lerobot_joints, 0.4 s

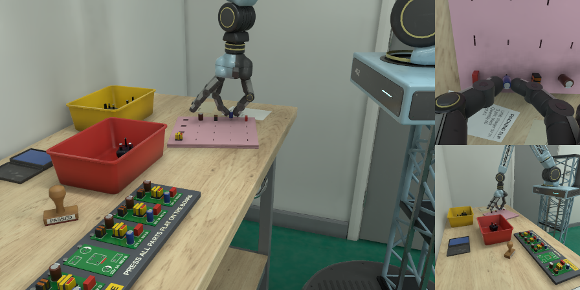R joints 26 32 -4 130 14 16 -42, 494 -238 48, 5 0 -100, 100 -1 5, 8, tips 0 -18 176, 30 117 164, 0 14 178, -30 116 164. Torso joints 562. Camera 507 962 431, 2 -92 -39, -100 -2 0
{"j1.pos": 26.1, "j2.pos": 32.3, "j3.pos": -4.0, "j4.pos": 130.1, "j5.pos": 13.5, "j6.pos": 15.7, "j7.pos": -41.6, "grip.pos": 5, "thumb_x.pos": 0.0, "thumb_y.pos": -17.6, "thumb_z.pos": 175.6, "index_x.pos": 30.3, "index_y.pos": 116.6, "index_z.pos": 163.7, "middle_x.pos": 0.0, "middle_y.pos": 13.9, "middle_z.pos": 177.9, "ring_x.pos": -30.3, "ring_y.pos": 116.1, "ring_z.pos": 164.4, "t1.pos": 562.4}

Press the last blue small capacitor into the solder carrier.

{"j1.pos": 25.6, "j2.pos": 31.0, "j3.pos": -4.5, "j4.pos": 130.2, "j5.pos": 13.2, "j6.pos": 16.9, "j7.pos": -41.3, "grip.pos": 0, "thumb_x.pos": 0.0, "thumb_y.pos": -13.1, "thumb_z.pos": 173.9, "index_x.pos": 30.3, "index_y.pos": 105.9, "index_z.pos": 170.6, "middle_x.pos": 0.0, "middle_y.pos": 6.7, "middle_z.pos": 174.8, "ring_x.pos": -30.3, "ring_y.pos": 105.8, "ring_z.pos": 171.3, "t1.pos": 562.4}
